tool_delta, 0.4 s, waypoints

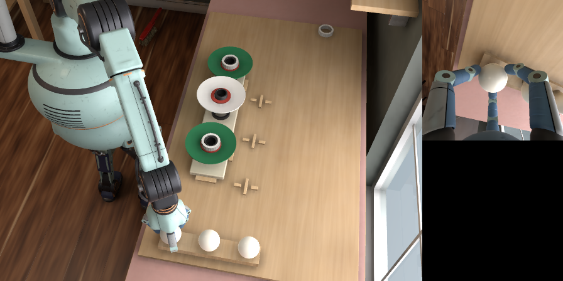R -112 1116 520, 1 100 0, 96 -1 -28, 50, tips 0 -32 146, 29 16 146, -29 17 146. Base. Camera 1187, -1 81 59, 100 1 0

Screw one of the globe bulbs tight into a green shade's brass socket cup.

R500500498500500501483t500525490i470482484m530482484 B500500500
